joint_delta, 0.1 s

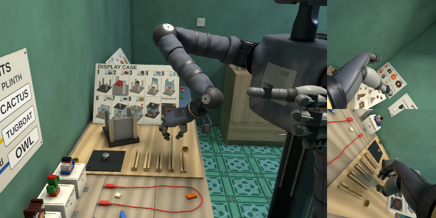R joints 104 18 -121 125 69 -104 123, 410 -154 129, -13 -41 -90, 91 -42 5, 20, tips 15 29 124, 24 64 125, 6 65 125, -10 41 66, -21 39 60. L joints 25 19 16 140 0 -65 95, 516 364 481, 95 -28 14, -25 -95 -21, 96, tips 15 12 123, 21 -106 124, 4 -106 125, -13 -107 122, -28 -104 102. Torso joints 693. Base. Camera 792 610 608, -37 -84 -40, -92 40 3

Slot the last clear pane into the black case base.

R488498491494487505504499t500502500i500498500m500498500r500500500l500500500 L500500499500499500500500 B500500500
